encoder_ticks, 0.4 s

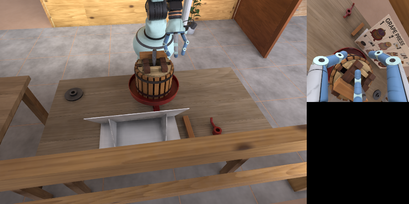R joints -6 -11 129 -4 24 80, 409 39 343, 47 4 -88, 29 -95 12, 60, tips 0 -38 147, 33 19 147, -33 19 146. Torso joints 226. Base. Camera 1093 -151 809, -64 8 -76, 11 99 2
1980,1925,3511,2004,2324,2958,60,0,-38,147,33,19,147,-33,19,146,226,0,0,2048

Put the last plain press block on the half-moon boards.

1941,2104,3374,1935,2225,3135,61,0,-39,147,33,19,147,-33,19,146,226,0,0,2048
